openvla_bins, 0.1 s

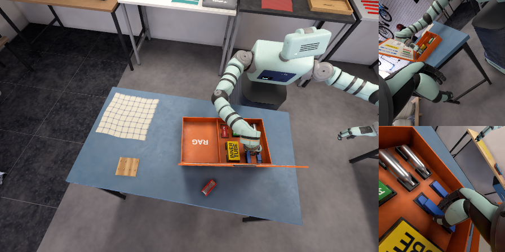R 302 133 916, -25 48 84, 97 15 20, 15, tips 13 25 104, 18 52 105, 3 53 105. L 773 57 891, -2 48 88, 100 5 -1, 29, tips 12 -19 105, 18 -60 105, 3 -60 105. Base. Camera 879, 2 -49 -87

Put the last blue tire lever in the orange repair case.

129 127 128 127 130 125 0 128 128 128 128 128 128 128 128 128 128 128 128 128 128 128 90 128 128 128 128 128 128 128 128 128 128 128 128
